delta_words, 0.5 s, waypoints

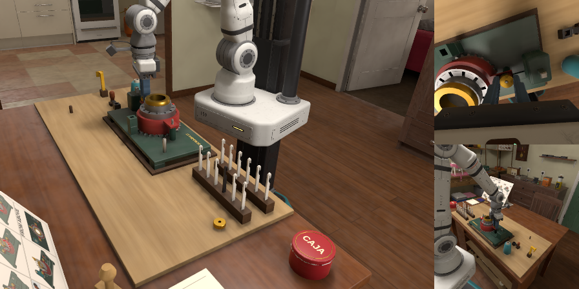R -197 420 1016, 0 100 0, -38 0 93, 24. Camera 527, 3 49 87, 100 -5 0

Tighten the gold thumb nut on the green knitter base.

R left 1 cw 71 close 24
